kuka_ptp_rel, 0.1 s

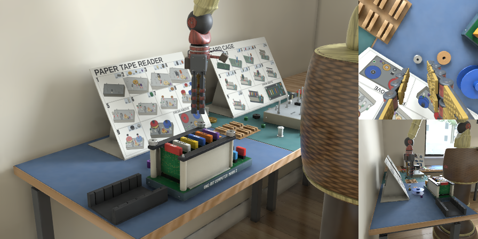R joints 1 32 41 84 2 23 -35, 581 -9 121, 0 1 -100, -53 85 1, 34. Torso joints 363. Base. Camera -224 1118 538, 59 -74 -32, -79 -62 -1

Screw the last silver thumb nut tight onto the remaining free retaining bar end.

PTP_REL {A1 0.03, A2 0.25, A3 0.11, A4 -0.11, A5 0.06, A6 -0.26, A7 -0.09}
